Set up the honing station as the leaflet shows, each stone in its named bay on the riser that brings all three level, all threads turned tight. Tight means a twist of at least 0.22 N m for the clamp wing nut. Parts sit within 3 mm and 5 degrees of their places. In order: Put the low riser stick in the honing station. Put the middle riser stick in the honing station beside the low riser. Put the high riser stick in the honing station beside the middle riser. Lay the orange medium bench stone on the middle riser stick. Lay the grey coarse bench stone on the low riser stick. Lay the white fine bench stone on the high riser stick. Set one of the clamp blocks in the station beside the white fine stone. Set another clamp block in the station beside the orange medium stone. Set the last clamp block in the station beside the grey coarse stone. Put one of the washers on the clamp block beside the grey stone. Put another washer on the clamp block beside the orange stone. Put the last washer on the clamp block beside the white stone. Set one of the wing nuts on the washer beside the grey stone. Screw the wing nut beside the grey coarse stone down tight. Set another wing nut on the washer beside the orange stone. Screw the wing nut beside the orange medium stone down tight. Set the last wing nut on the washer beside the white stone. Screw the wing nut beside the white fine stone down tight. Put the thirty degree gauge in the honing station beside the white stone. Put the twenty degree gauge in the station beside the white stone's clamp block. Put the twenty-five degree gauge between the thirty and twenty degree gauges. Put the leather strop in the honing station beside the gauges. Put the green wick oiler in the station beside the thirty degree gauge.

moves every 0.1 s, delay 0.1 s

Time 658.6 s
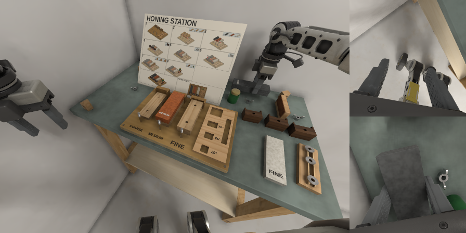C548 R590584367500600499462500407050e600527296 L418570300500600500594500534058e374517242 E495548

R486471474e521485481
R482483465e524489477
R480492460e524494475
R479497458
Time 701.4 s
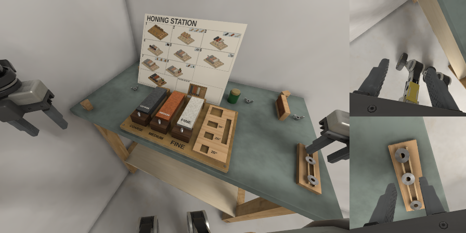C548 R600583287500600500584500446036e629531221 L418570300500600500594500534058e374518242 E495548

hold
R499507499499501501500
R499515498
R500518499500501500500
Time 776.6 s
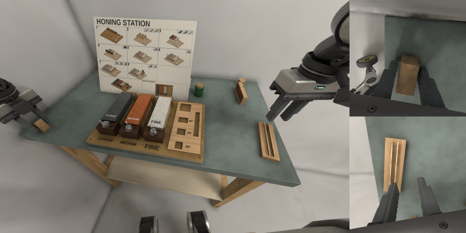C548 R570565305500600500400500497030e626526262 L381591319499600500532500595033e375521249 E495548

L500500500500500500467
hold
hold
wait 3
L500488500
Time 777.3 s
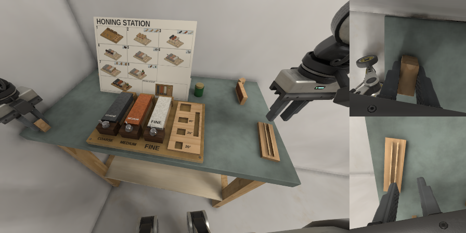C548 R570565305500600500400500497030e626526262 L381591319499600500532500595023e375521249 E495548

L500474500
L501463500
L504458500
L520463501500499500500e503486502
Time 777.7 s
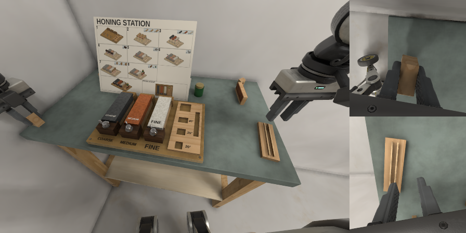C548 R570565305500600500400500497030e626526263 L381581319499600500532500595023e375520247 E495548

L539474501
L553486502499498500500
L559495503
L562500502500498499500
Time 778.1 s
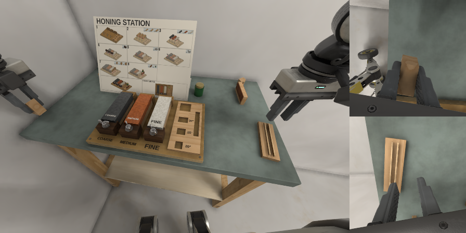C548 R570565305500600500400500497030e626526263 L396569320499600500530500595023e376514250 E495548

L562500502500498499500e514488525
L562500502500498499500e519484529
L562500503500498500500
L562500502500498500500
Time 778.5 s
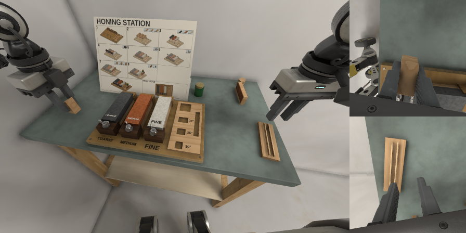C548 R570565305500600500400500497030e626526263 L424569321499600500527500596023e383509262 E495548

L562500502500498499500
L562500502500497499500e534488532
L562500503e539487531
L562499503501498499500
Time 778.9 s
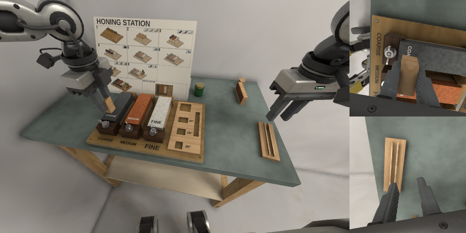C548 R570565305500600500400500497030e626526263 L452569321499600499524501597023e397503277 E495548

L562500502501498499500
L562500502500498500500
L562500503500498500500
L560501503500498499500e552498517
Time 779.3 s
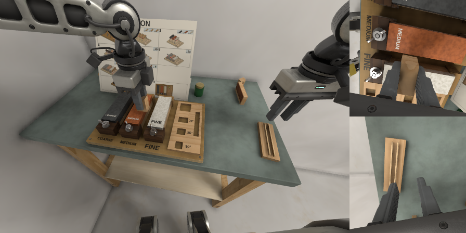C548 R570565305500600500400500497030e626526263 L479569322499600500521500598023e417501289 E495548

L557503502501498499500
L547510502
L534517502500499500500
L518521501
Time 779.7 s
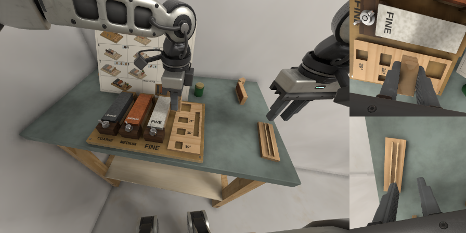C548 R570565305500600500400500497030e626526263 L504571323500600500518500598023e439502296 E495548

L506523500
L500521500
L499516500
L499509500
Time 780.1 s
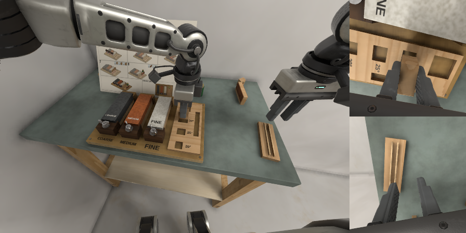C548 R570565305500600500400500497030e626526263 L509581323500600500517500598023e444507298 E495548

hold
hold
hold
L500501500
L500503500501501499500
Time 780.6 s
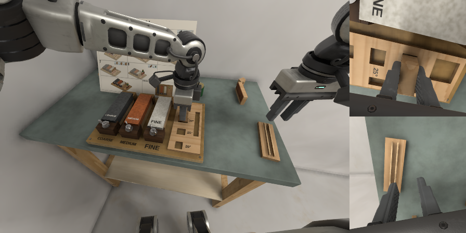C548 R570565305500600500400500497030e626526263 L509583323500600500518500598023e444508298 E495548

L500505500
L500506500
L500508500
L500509500
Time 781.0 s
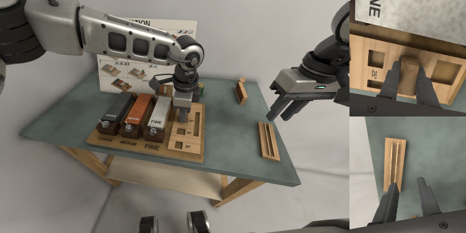C548 R570565305500600500400500497030e626526263 L509585323501600501518499598023e444509298 E495548

hold
L500502500
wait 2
R501502508498495500503 L500502500500500500510
R503504519496488500509 L500499500500500500509
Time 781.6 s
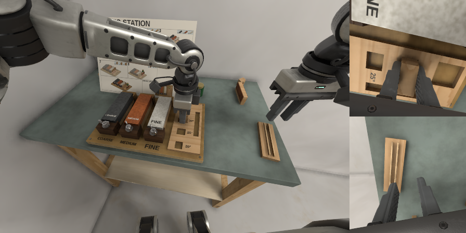C548 R570565305500600500400500497030e626526263 L509587323500600501518499598023e444510299 E495548

R506506533494478499500e488497525 L500482500
R508508543492470498507e483495533 L497463500
R510509550491467496500e476499541 L481462494
R511511553491465495506e472500541 L463472487
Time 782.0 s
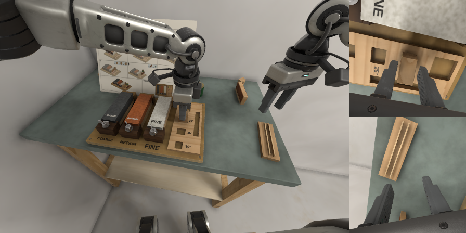C548 R572567319503600491406500467046e621524273 L508579323500600501518499598032e443506297 E495548

R511512555492463494500e468496539 L450484482
R512510556494463493507e464491537 L444492480
R512509557495463491500e461493534 L441495479
R512509558496463490507e458498532 L440496479
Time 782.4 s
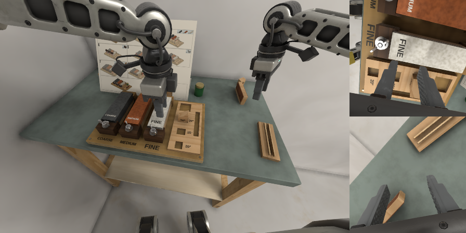C548 R578572342518597484437499423059e607523291 L488570316501600501518499598032e422499291 E495548

R512510558497464490500e457500528 L440496479499500501500
R512510557498465490504 L439496478
R511508550500469491500 L440496478e450509455
R508506541501475492500 L439496479e455512451
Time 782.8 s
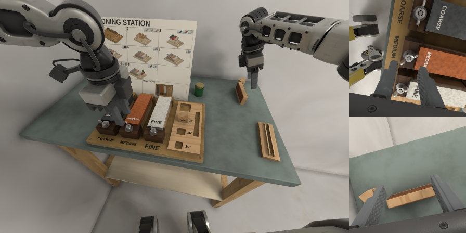C548 R583577367538592493486499401070e587523304 L462568307501600501518499598032e398500276 E495548

R506506529501482495500 L440496479e458518447
R503505518501489497500 L441496479e464524446
R502503509502495498500 L448497481e472527451
R500500503501498499500 L456497485e482524460
